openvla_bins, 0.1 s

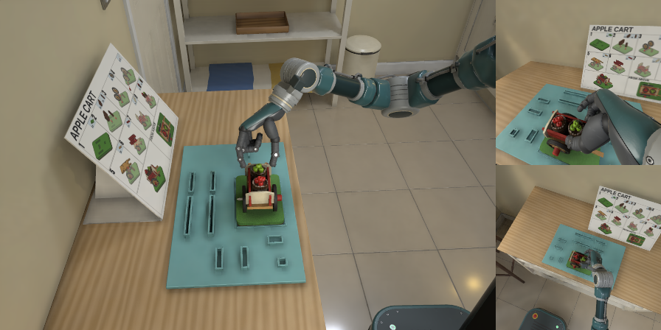R 23 -8 936, 4 99 11, -100 4 -1, 34, tips 15 13 125, 15 81 126, 6 44 74, -10 41 65, -22 39 59. Base. Camera 750, -2 -74 -67

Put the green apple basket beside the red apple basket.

130 120 129 128 128 128 91 128 128 128 128 128 128 128 128 128 128 128 128 128 128 128 128 128 128
